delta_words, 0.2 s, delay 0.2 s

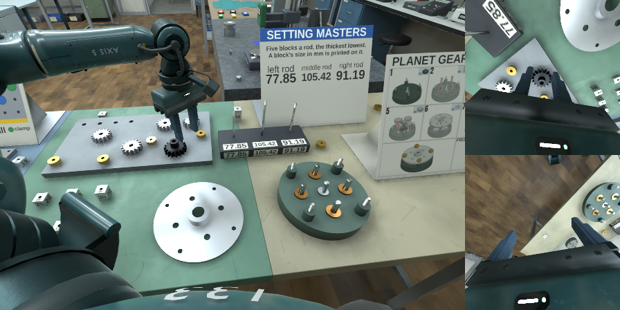R 430 110 74, 0 100 0, -86 0 51, 110. L -114 334 442, 1 100 -1, -66 0 -75, 37. Base. Head 30 43. Camera 444, 0 69 73, 100 0 0

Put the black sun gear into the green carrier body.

R right 0 L left 45 down 26 away 25 tipaway 0 B500500500 E500500
